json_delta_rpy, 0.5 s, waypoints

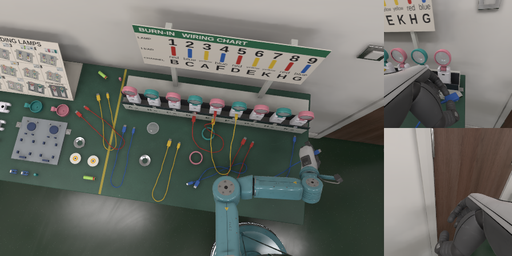R 652 -399 100, 47 40 -79, 64 -77 0, 12, tips 18 28 106, 17 66 108, 6 44 74. L 551 -55 179, 31 -53 -79, -86 -50 0, 5, tips 18 -33 106, 18 -60 108, 7 -45 66. Base. Camera 291 398 1357, 24 3 -97, 14 -99 1

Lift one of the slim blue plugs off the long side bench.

{"right": {"position": {"x": 0.0, "y": 0.5, "z": 0.0}, "thumb": {"thumb_x": -0.4, "thumb_y": -0.6, "thumb_z": 0.7}, "index": {"index_x": -0.2, "index_y": -0.4, "index_z": -0.1}, "middle": {"middle_x": -0.1, "middle_y": 0.2, "middle_z": 0.3}}, "left": {"position": {"x": 0.0, "y": 0.1, "z": -0.1}, "grip": 0.02, "thumb": {"thumb_x": -0.1, "thumb_y": -1.0, "thumb_z": -0.9}, "index": {"index_x": 0.2, "index_y": 3.3, "index_z": -1.8}, "middle": {"middle_x": 0.0, "middle_y": 0.0, "middle_z": 0.1}}, "base": {"forward": 0.0, "left": 15.1, "turn_left": 0.0}}
